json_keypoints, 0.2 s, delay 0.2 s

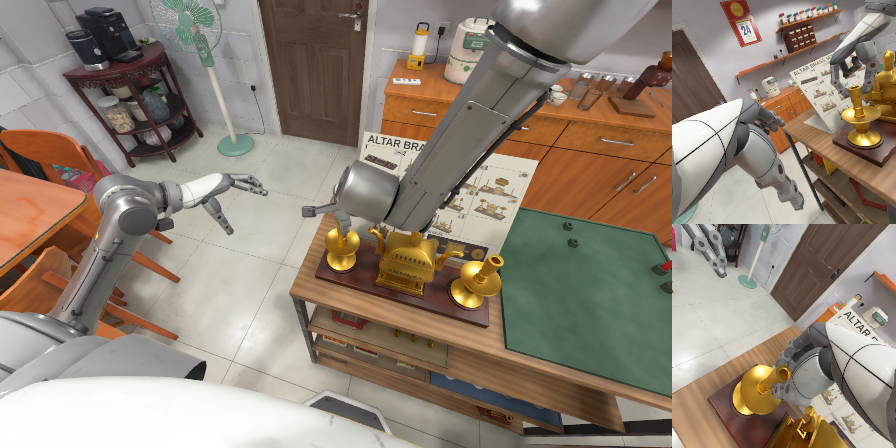R 503 126 176, 0 0 -100, 93 37 0, 21, tips 15 31 134, 25 69 135, 7 67 135, -11 46 60. L 469 362 177, 25 -38 -89, -88 30 -37, 104, tips 9 10 133, 25 -112 135, 6 -113 135, -11 -113 131. Base. Camera 127 26 652, 60 19 -78, 30 -95 0
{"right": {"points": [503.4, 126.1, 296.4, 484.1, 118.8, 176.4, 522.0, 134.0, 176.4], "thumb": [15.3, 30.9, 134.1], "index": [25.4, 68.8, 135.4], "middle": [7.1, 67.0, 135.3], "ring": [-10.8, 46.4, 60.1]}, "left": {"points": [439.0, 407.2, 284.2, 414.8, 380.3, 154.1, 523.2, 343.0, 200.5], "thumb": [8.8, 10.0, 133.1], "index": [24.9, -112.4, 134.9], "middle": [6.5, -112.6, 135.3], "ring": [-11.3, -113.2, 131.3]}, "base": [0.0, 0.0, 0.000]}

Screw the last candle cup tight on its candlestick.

{"right": {"points": [503.1, 126.7, 295.8, 482.0, 118.4, 175.9, 523.9, 135.2, 175.8], "thumb": [15.0, 28.3, 134.2], "index": [25.7, 70.3, 135.3], "middle": [6.9, 68.5, 135.4], "ring": [-10.8, 45.5, 60.7]}, "left": {"points": [438.6, 407.8, 284.0, 414.5, 380.8, 153.9, 522.9, 343.6, 200.3]}, "base": [0.1, 0.0, 0.000]}
